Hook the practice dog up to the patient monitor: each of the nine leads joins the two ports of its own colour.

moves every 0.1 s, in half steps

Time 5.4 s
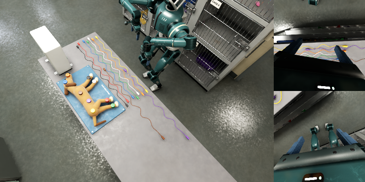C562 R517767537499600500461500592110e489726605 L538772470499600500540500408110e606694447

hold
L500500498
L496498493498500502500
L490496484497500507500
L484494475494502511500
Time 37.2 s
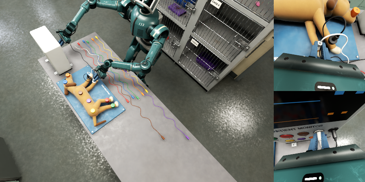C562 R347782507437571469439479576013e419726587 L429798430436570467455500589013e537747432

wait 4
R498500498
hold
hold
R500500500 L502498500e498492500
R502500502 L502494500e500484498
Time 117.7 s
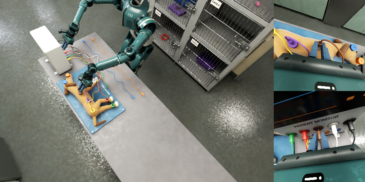C562 R358782499447572456437501578013e411726592 L409778393448570451431500572013e506736452

hold
hold
R490500492 L500518500
R485500487500500502500 L500528500
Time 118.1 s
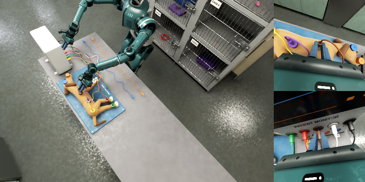C562 R358782499447572456437501578013e411726592 L409779393448570451431500572013e505736452

R483500485 L500536500
R478498484 L500542500
R475498481 L500548500
R477498480 L500548500
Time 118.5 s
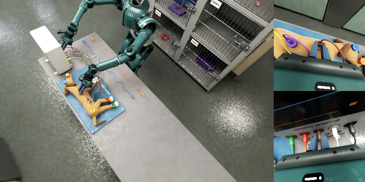C562 R356782497447573457437501578013e412728589 L409780393447568450431500572013e505737452

R478498482
R478498484 L500546500
R488500490 L500528500
R495500497 L500510500
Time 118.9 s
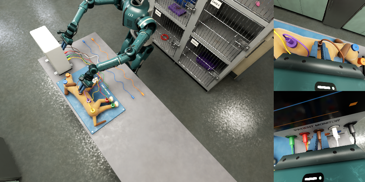C562 R356782497447573457437501578013e412728589 L409780393447568449431500572013e506737452

R498500498 L500506500
L500504500
hold
hold
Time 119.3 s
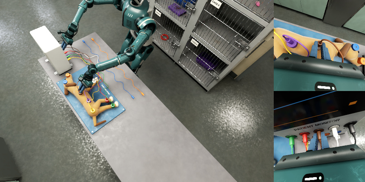C562 R356782497446572456437501578013e412727590 L409780393448570451431500572013e505737452

R500498500 L500500500
R502498502 L500496500
hold
hold
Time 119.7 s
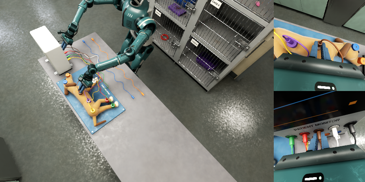C562 R356782497446572456437501578013e412726591 L409780393449571451431500572013e505736452

R502498502500500500510 L500496500500500500510
R502498502500500500507 L500496500500500500507
hold
hold
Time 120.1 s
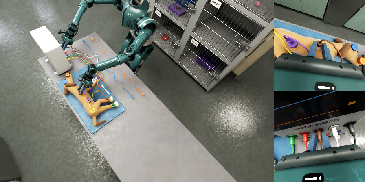C562 R356782498446572456437501578020e412726591 L409780393449571451431500572020e505736452

Re500500498 L502500502e504490499
R505494505 L508490509
R515482511 L520476518
R526464525500508500500 L544458532498506492500
